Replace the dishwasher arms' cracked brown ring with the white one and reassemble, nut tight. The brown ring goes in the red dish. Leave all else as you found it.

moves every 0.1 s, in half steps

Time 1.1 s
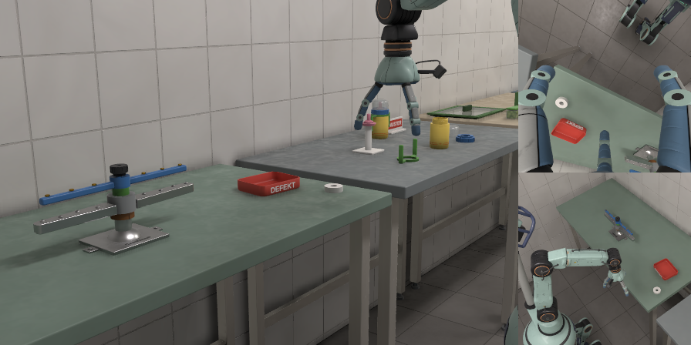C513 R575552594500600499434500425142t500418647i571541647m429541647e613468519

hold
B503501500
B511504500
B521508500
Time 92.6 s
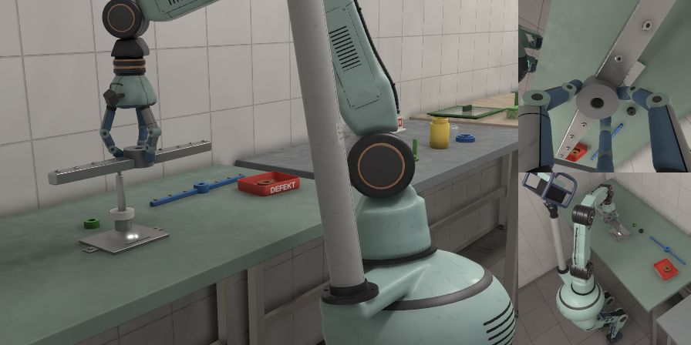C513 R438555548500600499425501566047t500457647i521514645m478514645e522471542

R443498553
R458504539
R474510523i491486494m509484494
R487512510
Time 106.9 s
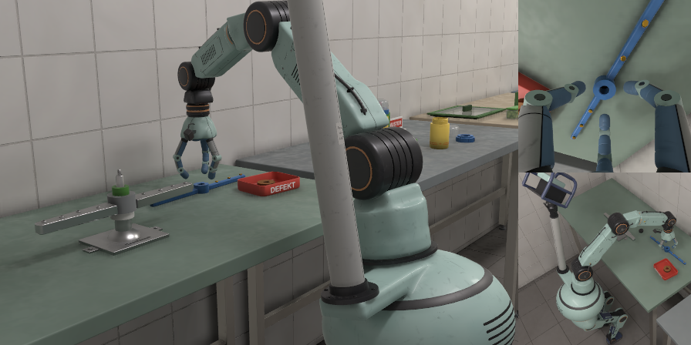C513 R460590649500600500423500564062t500461646i534519646m466520646e509497584

R500510500500498500500
R500522500
R500530500
R500534500
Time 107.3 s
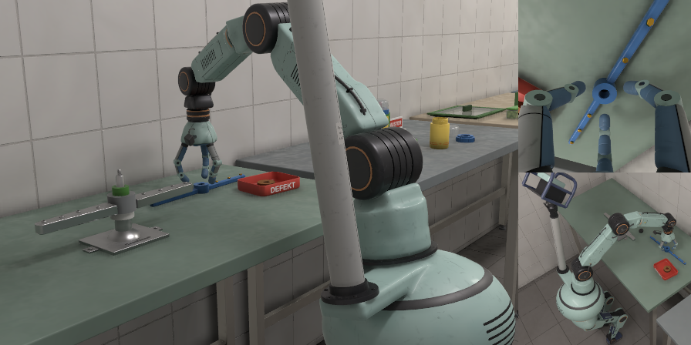C513 R460594649500600500423500564062t500461646i534519646m466520646e508498585

R500530500
R500524500
R500512500
hold
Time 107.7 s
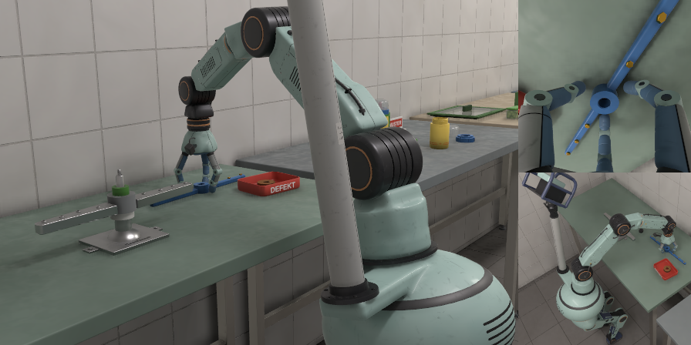C513 R460599649500600500423500564062t500461646i534519646m466520646e507500586

hold
Rt500505500i496498500m504498500
hold
Ri496498500m504498500
Rt500504500i496498500m504498500
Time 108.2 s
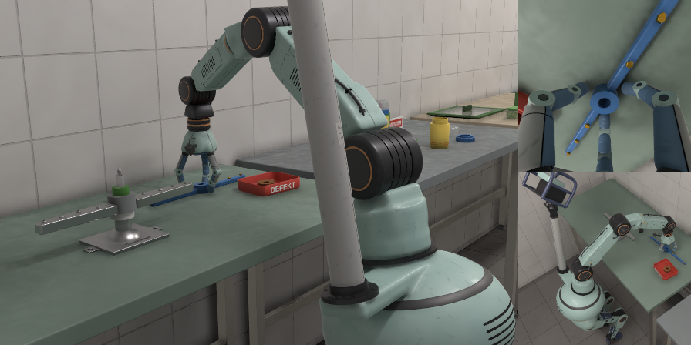C513 R460599649500600500423500564054t500466646i530518646m470518646e507500586

Rt500504500i496498500m504498500
Rt500504500i496498500m504498500
Rt500504500i496497500m504498500
Rt500504500i496497500m504497500
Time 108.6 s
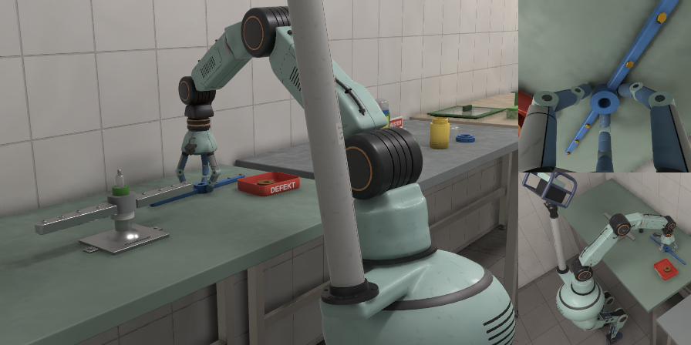C513 R460599649500600500423500564044t500470646i526515646m474516646e507500586

Rt500504500i496497500
Rt500504500i496498500m504497500
Rt500499500i499499500m504497500
Rt500499500i501500500m504497500
Rt500501500i499499500m501499500
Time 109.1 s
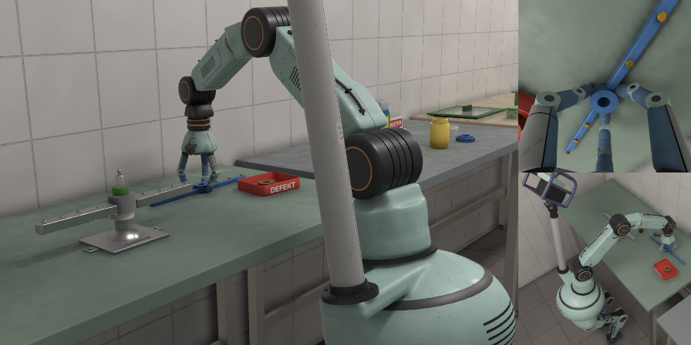C513 R460599649500600500423500564038t500471647i524513647m478513647e507500586

Rt500508498i492496497m506496497
Rt500514495i485492494m512493494
Rt500512495i487492494
R500498500t500511496
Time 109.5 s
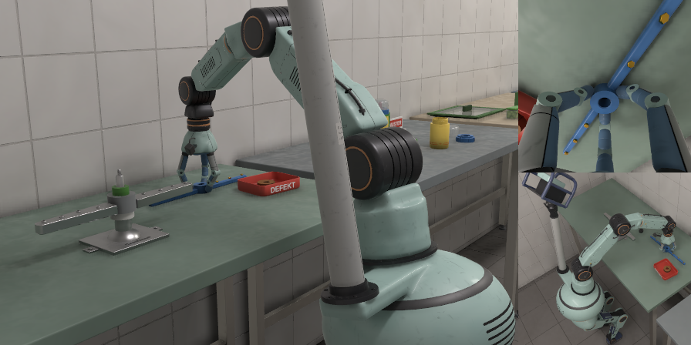C513 R460599649500600500423500564035t500474646i522514646m479513646e507500586

R500482500i488490494m511493495
R500462500t500511496m512492495
R500438500
R502414499t500512495i486490493m513492494
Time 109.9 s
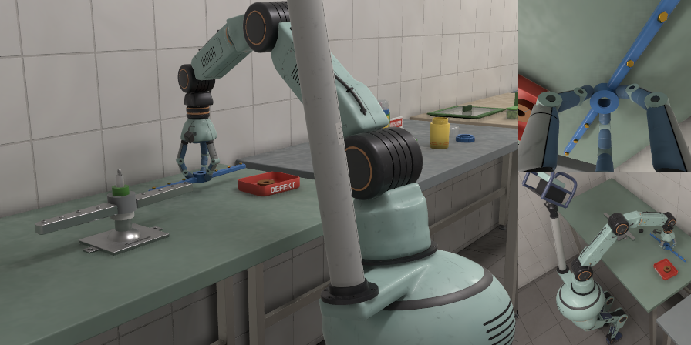C513 R460589649500600500423500564034t500474646i522513646m479513646e508497584

R502398499t500514495i484489492m514491493
R500392496t500515494i483488491m515490492
R493394481
R487406459i484488492
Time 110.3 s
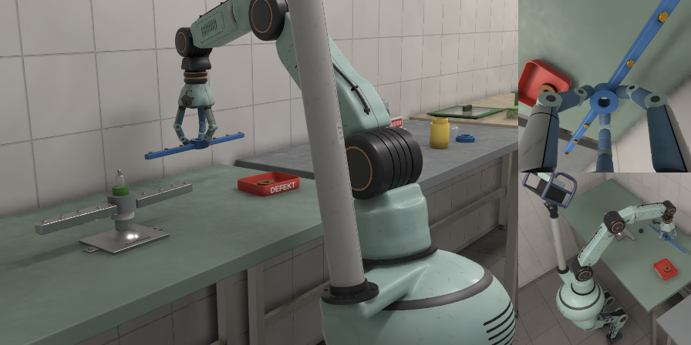C513 R459566646500600500423500564034t500474646i522513646m480512646e511492579

R478426432
R471452413500502500500
R468476400
R468494396
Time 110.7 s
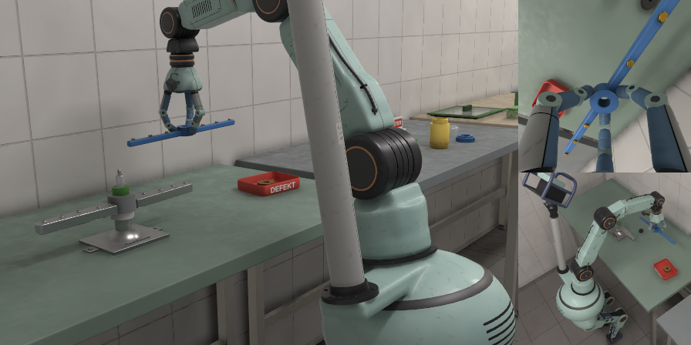C513 R453557627500600501423499564034t500474646i522513646m480512646e514483568

R465500395i484487492m514490493
R464500393
R466500392498502501500
R467500394
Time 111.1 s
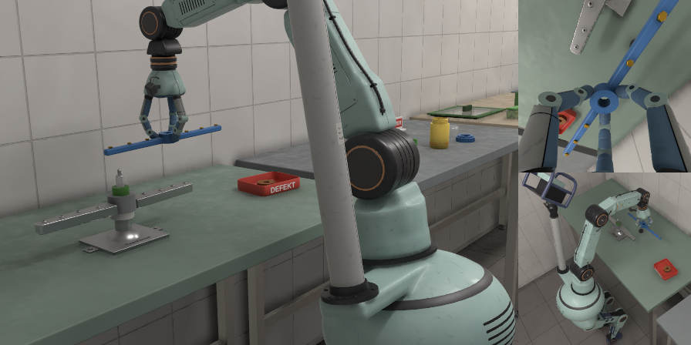C513 R445557604500600501424499565034t500474646i522512646m480512646e516477557

R465498395
R465500395
R465500395497502499500i485486491
R466500392
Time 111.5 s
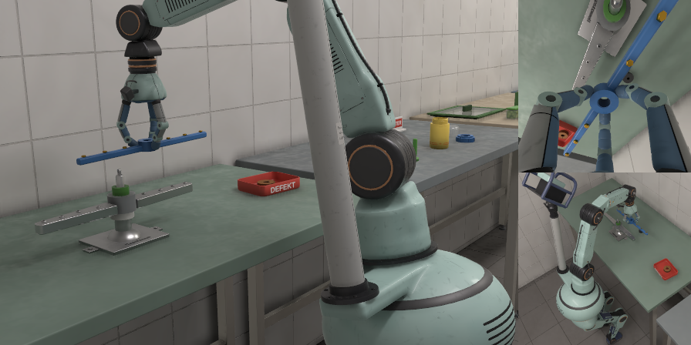C513 R438557581500600500425500566034t500474646i522512646m480512646e517475550

R467500394
R467500399
R471498413498502501500
R477500430
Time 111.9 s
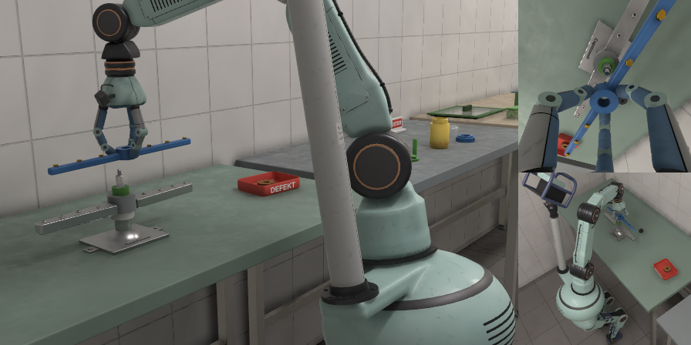C513 R432557561500600501425500566034t500474646i522512646m480512646e515475545

R486508453
R491514473
R496510489
hold
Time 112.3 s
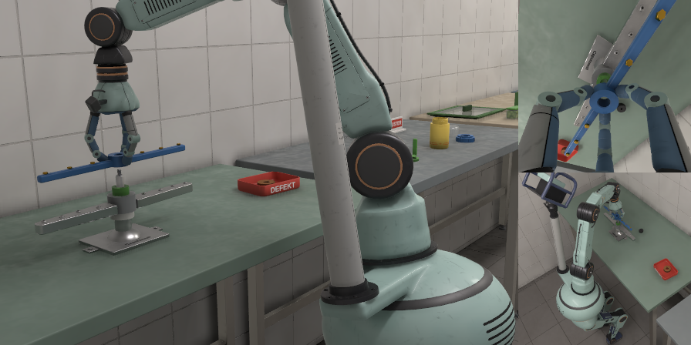C513 R430559555500600500425500566034t500474646i522512646m480512646e513475544

hold
R500512504i485486492m513490494
R500524504
R499526503
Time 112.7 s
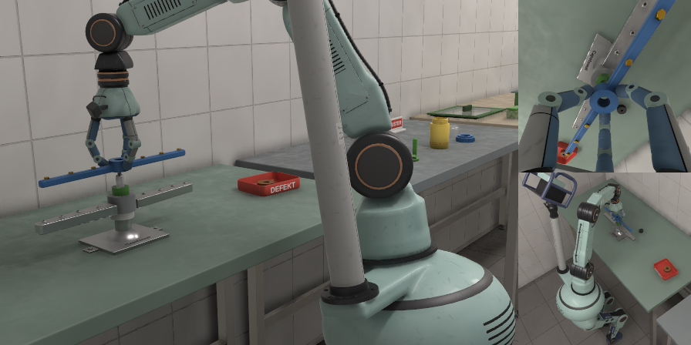C513 R430563556500600500425500566034t500474646i523511646m480512646e513475544

R500524500
R500526500
R500528500
R500528500
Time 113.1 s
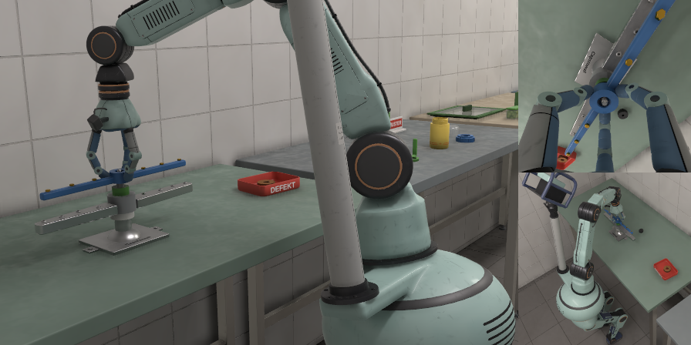C513 R430568556500600500425500566034t500473646i523511646m480512646e511476545

R500522500m512489494
R500512500
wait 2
Rt500508497i492493496m506495497
R500502500t500501500i499500500m501500500
R500500500t500498500i502501500m498501500
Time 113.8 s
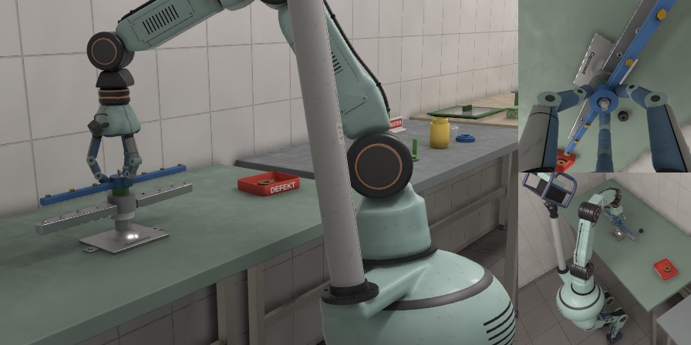C513 R430570556500600500425500566036t500472647i523512646m479513646e510477545

R500496500t500496500i504502500m496502500
R500484500t500490500i509505500m489506500
R499468503500498500500t500490500i509506500m489506500
R498454513500492500500t500494500i506504500m492504500
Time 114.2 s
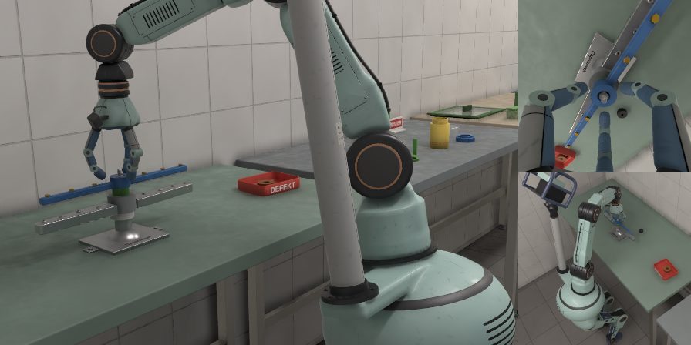C513 R430565556500600500424500565056t500463647i531517647m470518646e511476545

R496450528500482500500t500499500i502502500
R490464550500468500500
R486482567500456500500
R484496575502452499500
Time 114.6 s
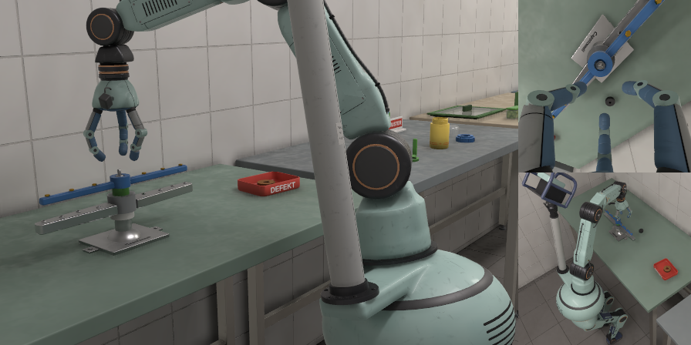C513 R427559568500600499410500544058t500463647i532518647m468518646e510477547

R485500577503450501500
R485504577503448501500
R486506574502448499500
R486516567502450499500
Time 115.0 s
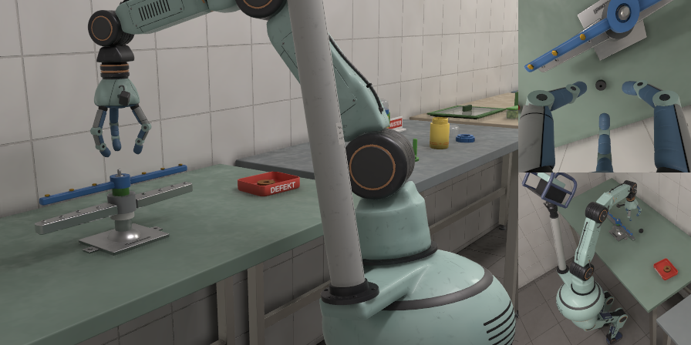C513 R424560584500600500400500507058t500463647i532518647m468518646e505482553

R488526561500450500500
R490538550501448502500
R493550542503448501500
R494566529502450499500
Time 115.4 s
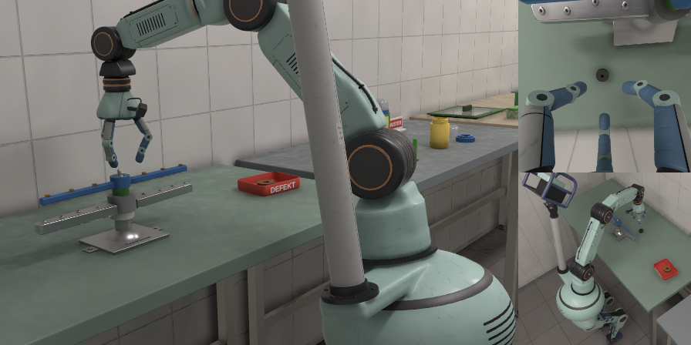C513 R422569594500600500405500469058t500463647i532518647m468518646e500487558

R495582519502450499500
R498584508501456502500
R501578502501462502500
R500558500500474500500
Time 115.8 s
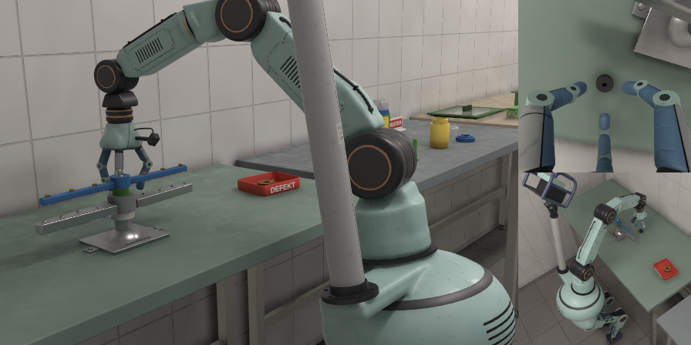C513 R422587596500600500419500441058t500463647i532518647m468518646e496492561

R500540500500482500500
R500518500
hold
hold
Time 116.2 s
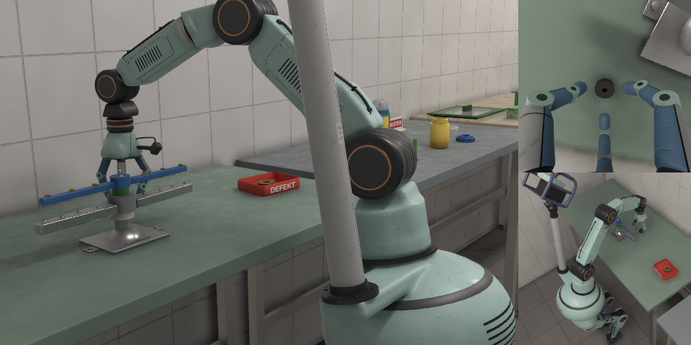C513 R422590596500600500422500437058t500463647i532518647m468518646e494493562

R500510500502500499500
R499522498
R499530498
R500532500
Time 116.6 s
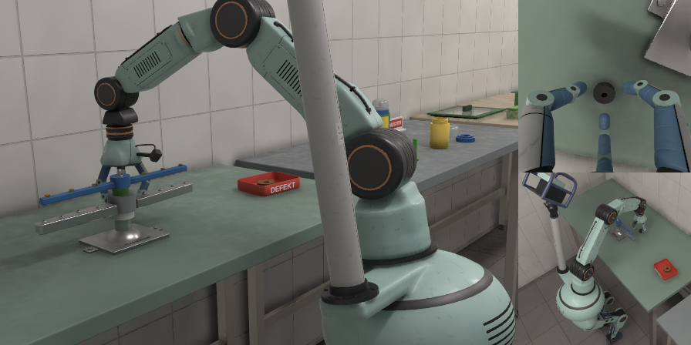C513 R422595596500600500422500437058t500463647i532518647m468518646e493495562

R500528500
R500522500
R500512500
hold
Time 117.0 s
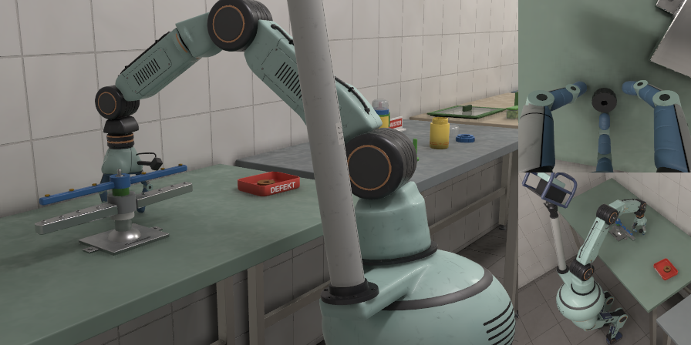C513 R422599596500600500422500437058t500463647i532518647m468518646e492496563

hold
Rt500505500i496498500m504498500
hold
Rt500505500i496498500
Rt500505500i496498500m504498500
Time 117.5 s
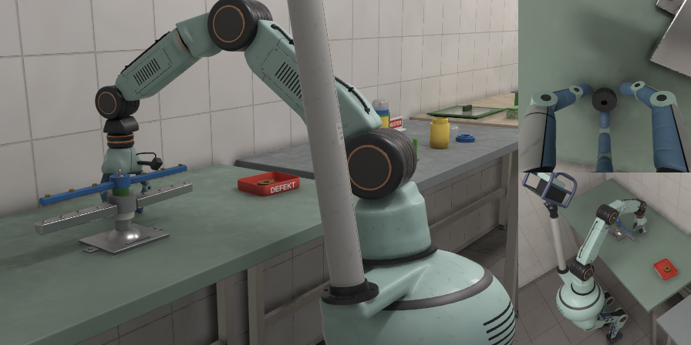C513 R422599596500600500422500437049t500468647i528516646m471516646e492496563

Rt500505500i496498500m504498500
Rt500505500i496498500
Rt500505500i496498500m504498500
Rt500505500i496498500
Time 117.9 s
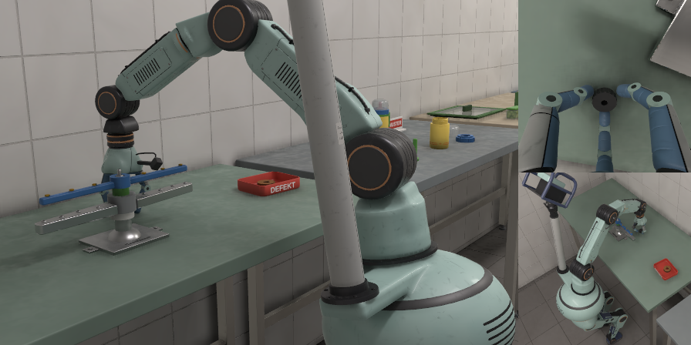C513 R422599596500600500422500437038t500474647i524514646m475514646e492496563

Rt500505500i496498500m503498500
Rt500505500i496498500m503498500
Rt500505500i496498500m503498500
Rt500505500i496497500m503498500
